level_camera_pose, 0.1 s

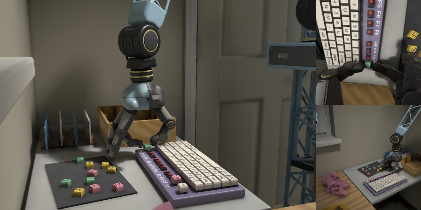R -32 269 851, 5 100 2, -95 6 -29, 19, tips 0 -23 157, 30 99 175, 0 19 160, -30 94 176. Base. Camera 306, 0 18 98, 100 0 0
R492567463505600502405506471019t500500500i500500500m500500500r500500500 B500500500

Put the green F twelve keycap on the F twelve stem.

R492567463505600502405506471023t500497501
